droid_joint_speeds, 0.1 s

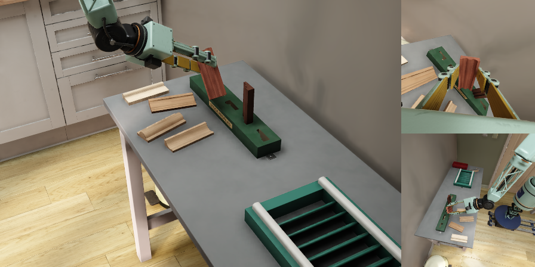R joints -38 53 109 44 -43 123, 886 476 184, 83 6 -55, 42 -72 56, 55. Torso joints 221. Camera 268 -766 968, 35 72 -60, 89 -45 -2

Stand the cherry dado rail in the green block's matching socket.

[-0.08, 0.20, -0.32, 0.34, -0.16, 1.17, 0.75, 0.000]
